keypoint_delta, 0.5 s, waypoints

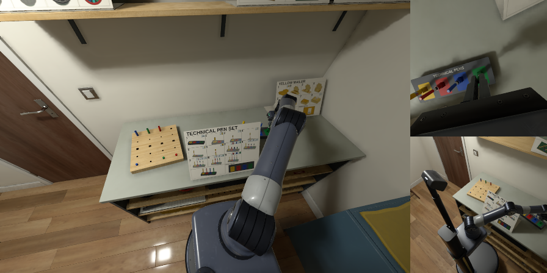R 461 669 693, 0 98 22, 100 -1 5, 7. Base. Head -9 49. Camera 1598, 0 76 65, 100 0 0

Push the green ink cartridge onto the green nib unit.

R500494499506500499493501498 B500500500
